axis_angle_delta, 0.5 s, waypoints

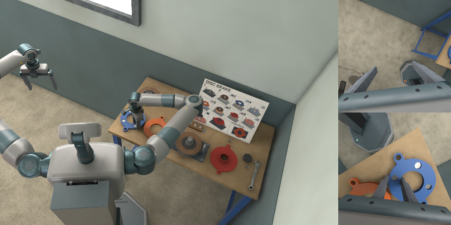R 490 -205 15, -1 -1 -100, 92 38 -1, 42. L 595 324 269, 0 0 -100, 0 -100 0, 128. Base. Camera -464 -218 1442, 59 -12 -80, -8 -99 8

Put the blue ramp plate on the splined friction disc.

right position: -1.5 -2.3 10.5; rotation: 0.03 -0.09 -1.00 8.2; gripper: 2.5
left position: -0.1 0.0 0.1
base: 0.0 0.0 0.0
